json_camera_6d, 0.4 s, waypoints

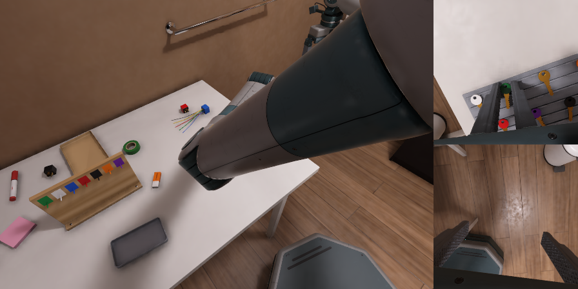R 413 -319 910, 6 67 74, 93 -31 20, 128. L 146 -3 844, 6 67 74, -91 35 -24, 19. Base. Camera 655, -6 -66 -74
{"right": {"position": [0.413, -0.319, 0.910], "rotation": [-0.369, -0.677, 0.637, 0.927, -0.314, 0.203], "gripper": 0.128}, "left": {"position": [0.146, -0.003, 0.844], "rotation": [0.414, 0.660, -0.627, -0.908, 0.346, -0.235], "gripper": 0.019}, "base": [0.000, 0.000, 0.000]}

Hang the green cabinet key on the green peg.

{"right": {"position": [0.412, -0.319, 0.909], "rotation": [-0.369, -0.677, 0.637, 0.927, -0.314, 0.203], "gripper": 0.128}, "left": {"position": [0.138, -0.033, 0.804], "rotation": [0.478, 0.633, -0.608, -0.871, 0.430, -0.237], "gripper": 0.012}, "base": [0.000, 0.000, -0.001]}
